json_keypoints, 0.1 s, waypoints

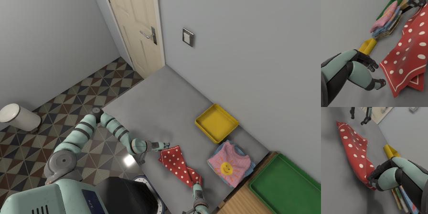R 462 -178 48, 9 10 -99, 67 73 14, 0, tips 11 37 103, 18 43 104, 4 44 104. L 462 89 57, 24 -11 -97, -88 41 -26, 31, tips 13 -18 104, 18 -61 105, 4 -61 105. Base. Camera 394 -127 983, 22 43 -88, 78 -61 -11
{"right": {"points": [450.6, -190.3, 167.2, 455.1, -185.1, 47.0, 468.6, -170.6, 49.8], "thumb": [11.5, 37.1, 102.9], "index": [18.2, 42.7, 104.5], "middle": [3.6, 44.3, 103.9]}, "left": {"points": [434.1, 102.1, 173.0, 440.1, 99.5, 50.6, 484.6, 78.8, 63.7], "thumb": [13.2, -17.6, 104.3], "index": [17.9, -60.7, 105.0], "middle": [3.6, -61.2, 105.1]}, "base": [0.0, 0.0, 0.000]}

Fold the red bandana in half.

{"right": {"points": [450.8, -190.5, 167.8, 455.5, -185.3, 47.5, 468.9, -170.8, 50.3], "thumb": [16.2, 58.9, 91.1], "index": [16.1, 27.6, 96.6], "middle": [3.7, 37.5, 100.4]}, "left": {"points": [431.4, 99.0, 145.1, 439.7, 95.5, 22.8, 483.5, 74.3, 36.9], "thumb": [13.1, -17.8, 104.3], "index": [17.1, -61.0, 105.0], "middle": [3.6, -61.7, 105.8]}}
